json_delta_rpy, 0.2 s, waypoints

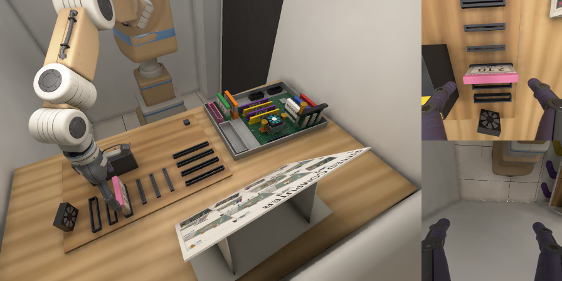R 405 -242 380, 0 0 -100, 0 100 0, 126, tips 0 -74 146, 0 74 147. L 276 742 111, -1 0 -100, 0 100 0, 113, tips 0 65 146, 0 -64 146. Base. Camera 139 1097 602, -26 -59 -76, -90 44 -3

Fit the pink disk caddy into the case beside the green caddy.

{"right": {"position": {"x": -1.0, "y": -0.9, "z": -0.5}}, "left": {"position": {"x": 0.6, "y": 0.1, "z": -3.3}, "rotation": {"roll": 0.3, "pitch": -0.4, "yaw": -0.3}, "thumb": {"thumb_x": 0.0, "thumb_y": -0.1, "thumb_z": 0.0}, "index": {"index_x": 0.0, "index_y": -0.2, "index_z": 0.0}}, "base": {"forward": 0.4, "left": 0.7, "turn_left": 0.0}}
